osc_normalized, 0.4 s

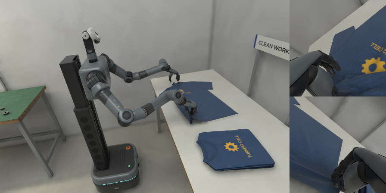R 685 -269 886, 8 1 -100, 100 2 8, 0, tips 15 38 123, 24 50 125, 6 51 124, -13 48 121. L 715 295 886, 0 0 -100, -99 -15 0, 58, tips 17 -10 123, 27 -84 125, 6 -84 124, -16 -84 121. Base. Camera 317 -1242 1655, 5 86 -51, 99 -12 -11

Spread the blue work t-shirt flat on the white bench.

[0.076, -0.001, 0.003, -0.014, 0.002, 0.001, 1.00, 0.000, 0.000, 0.000, 0.000, 0.000, 0.000, 0.000, 0.000, 0.000, 0.000, 0.000, 0.000, 0.078, 0.000, -0.003, 0.000, 0.000, 0.000, -0.21, 0.000, 0.000, 0.000, 0.000, 0.000, 0.000, 0.000, 0.000, 0.000, 0.000, 0.000, 0.000, -0.086, 0.000, 0.000]
